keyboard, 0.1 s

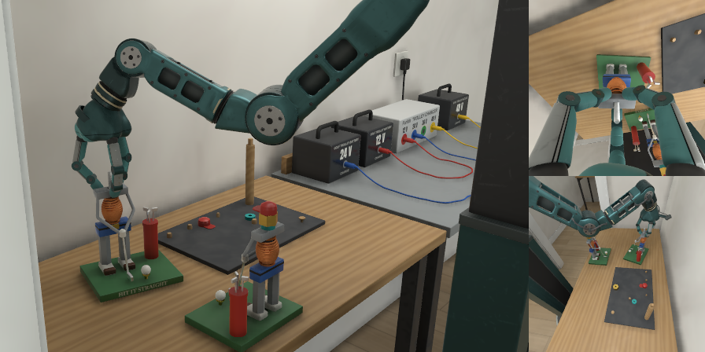R -277 427 1108, 5 100 -7, 100 -5 6, 25, tips 0 -18 151, 16 9 150, -22 12 153. Camera 606, 1 34 94, 100 -2 0

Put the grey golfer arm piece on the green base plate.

> f1 x15
